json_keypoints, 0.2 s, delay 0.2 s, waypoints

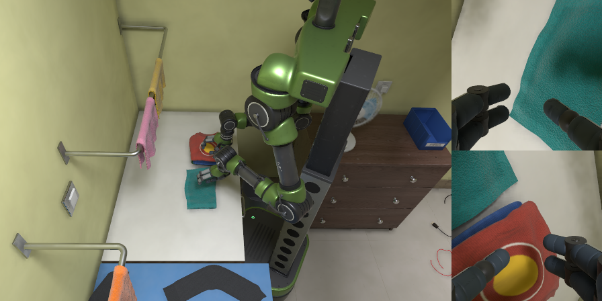R 418 3 905, 63 13 -76, 76 8 64, 31, tips 0 -25 146, 12 24 146, -12 24 147. L 338 179 895, 59 25 -77, -49 -65 -59, 31, tips 0 24 145, 12 -24 146, -12 -23 146. Base. Camera -116 949 2075, 28 -62 -73, -88 -46 5
{"right": {"points": [341.8, -12.6, 996.4, 398.2, 0.8, 888.3, 437.3, 5.1, 921.4], "thumb": [0.0, -24.8, 145.5], "index": [11.5, 23.6, 146.2], "middle": [-11.5, 23.8, 147.0]}, "left": {"points": [267.3, 149.1, 986.4, 326.0, 162.9, 879.6, 350.8, 195.7, 909.6], "thumb": [0.0, 24.4, 144.9], "index": [11.5, -23.6, 146.4], "middle": [-11.5, -23.5, 146.4]}, "base": [0.0, 0.0, 0.000]}

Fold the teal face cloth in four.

{"right": {"points": [351.0, 2.8, 998.1, 398.4, 17.9, 886.0, 440.5, 17.4, 915.5], "thumb": [0.0, -25.1, 144.9], "index": [11.5, 24.3, 146.3], "middle": [-11.5, 23.6, 147.1]}, "left": {"points": [282.8, 168.3, 986.6, 334.3, 179.1, 875.7, 355.9, 218.1, 901.5], "thumb": [0.0, 24.7, 144.9], "index": [11.5, -24.2, 146.5], "middle": [-11.5, -23.9, 146.5]}}
